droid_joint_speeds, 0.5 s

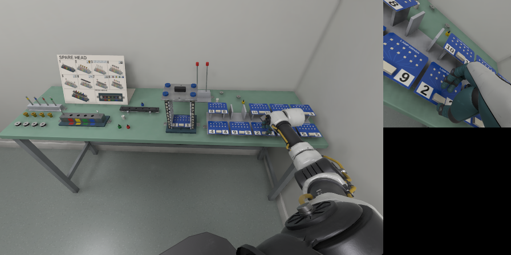R joints 16 50 56 43 -43 7, 440 -684 56, 5 -2 -100, 86 -50 5, 28, tips 15 25 124, 24 68 125, 7 69 125, -10 40 66, -21 39 60. Torso joints 413. Base. Head -28 45. Camera 66 -45 713, 62 -33 -71, -47 -88 0

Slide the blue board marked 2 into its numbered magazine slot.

[0.07, -0.06, -0.13, -0.03, 0.06, -0.09, 0.71, 0.000, 0.000, 0.000, 0.000, 0.000, 0.000, 0.000, 0.000, 0.000, 0.000, 0.000, 0.000, 0.000, 0.000, 0.000, 0.000, 0.000, 0.000, 0.000, 0.00, 0.00]
